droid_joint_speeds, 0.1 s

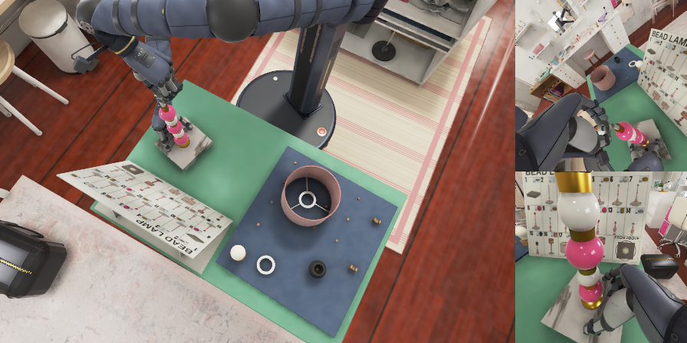R joints 55 23 -96 74 39 -16 77, 549 40 43, -14 57 -81, 97 23 0, 60, tips 15 -5 124, 15 97 126, 6 43 75, -10 41 66, -22 39 59. L joints 110 -4 -124 63 120 -107 171, 532 52 333, 0 1 -100, 44 -90 0, 22, tips 14 -25 125, 24 -62 125, 5 -64 125, -10 -43 56, -22 -42 51. Torso joints 743. Base. Camera 602 554 1081, -18 -24 -95, -80 60 0

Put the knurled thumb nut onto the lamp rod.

[0.01, 0.03, 0.02, 0.07, -0.01, -0.04, 0.01, 0.53, 0.000, 0.000, 0.000, 0.000, 0.000, 0.000, 0.000, 0.000, 0.000, 0.000, 0.000, 0.000, 0.000, 0.000, 0.000, -0.14, 0.03, 0.12, -0.14, -0.20, -0.08, -0.06, 0.93, 0.000, 0.000, 0.000, 0.000, 0.000, 0.000, 0.000, 0.000, 0.000, 0.000, 0.000, 0.000, 0.000, 0.000, 0.000, -0.015, 0.000, 0.000, 0.00]
